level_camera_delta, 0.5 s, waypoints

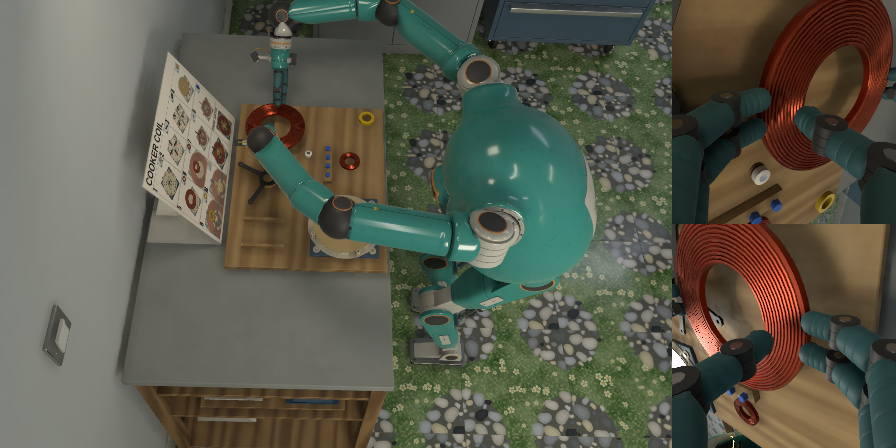R -101 1470 1280, -4 81 -59, 7 59 81, 17, tips 0 -16 145, 12 19 148, -12 18 147. L -114 1471 1123, 3 81 59, 4 -59 81, 17, tips 0 16 145, 12 -17 147, -12 -19 148. Base. Camera 1552, 4 86 51, 100 -4 0

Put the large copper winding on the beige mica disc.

R550490420496500502483t500500500i500475490m500484494 L550490440503503500485t500500500i500514495m500526488 B500500500
